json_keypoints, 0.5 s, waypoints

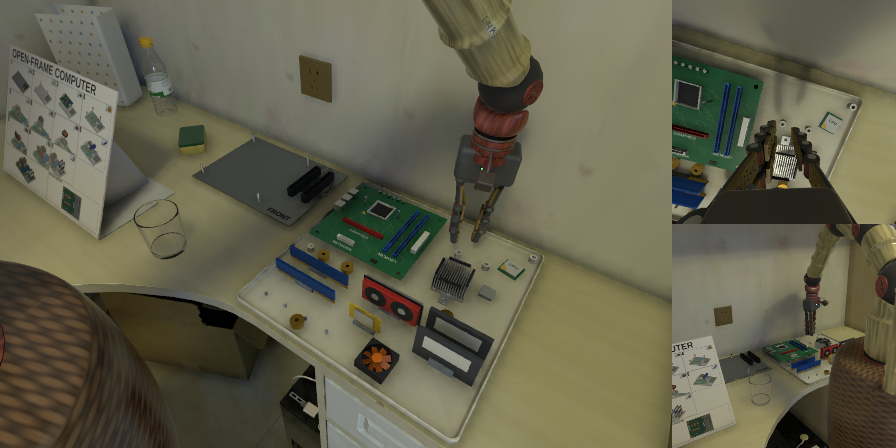R 588 -478 859, -1 0 -100, -1 -100 0, 24. Base. Camera -2 -407 1379, 70 21 -68, 29 -96 0
{"arm": {"points": [589.2, -478.2, 978.7, 588.3, -456.3, 858.7, 588.0, -499.9, 858.7]}, "base": [0.0, 0.0, 0.000]}

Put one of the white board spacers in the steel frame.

{"arm": {"points": [589.7, -477.7, 931.5, 589.2, -454.8, 811.7, 588.8, -498.3, 811.3]}, "base": [0.2, -0.1, 0.000]}
